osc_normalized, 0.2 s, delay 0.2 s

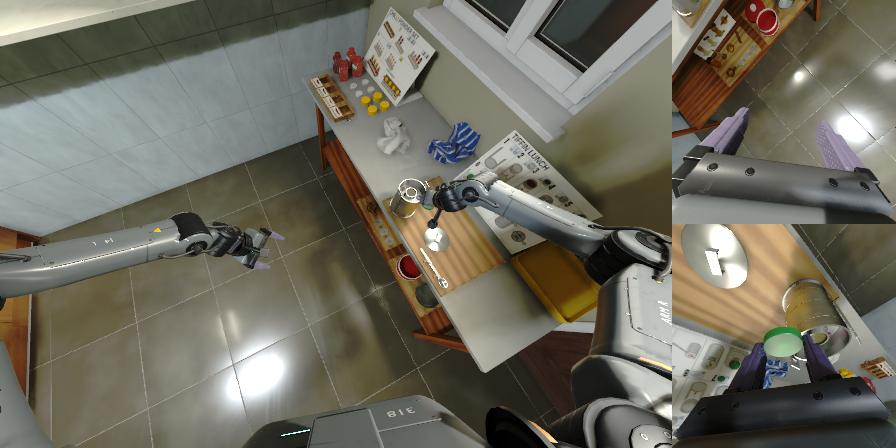R 555 -423 197, 40 -16 -90, 36 93 0, 52. L 443 170 228, 4 -40 -91, -77 57 -28, 94. Base. Camera 216 -9 952, 37 -6 -93, -15 -99 0

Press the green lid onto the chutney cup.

[0.169, 0.075, 0.007, 0.000, 0.000, 0.000, 0.10, 0.000, 0.000, 0.000, 0.000, 0.000, 0.000, -1.00, 0.000, 0.000, 0.000]
